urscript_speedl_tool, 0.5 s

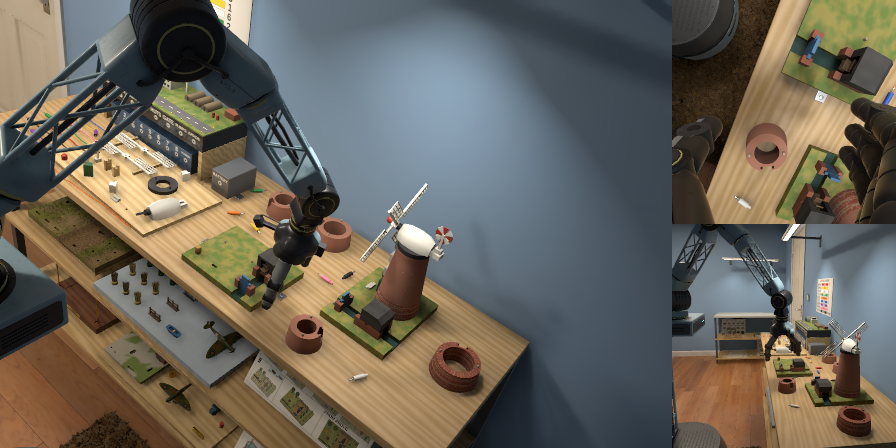R 47 948 1072, -13 98 16, 31 -11 95, 135, tips 0 -80 176, 30 78 178, 0 78 178, -30 78 178. Base. Camera 1106, 11 58 80, 98 -18 0

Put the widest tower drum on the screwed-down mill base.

speedl(in_tool([-0.208, -0.012, -0.035, -0.18, -0.01, 1.11]), a=5)
rq_move(30)
set_thumb([0.000, 0.000, 0.000])
set_index([0.000, 0.000, 0.000])
set_middle([0.000, 0.000, 0.000])
set_ring([0.000, 0.000, 0.000])
set_base([0.000, 0.000, 0.000])
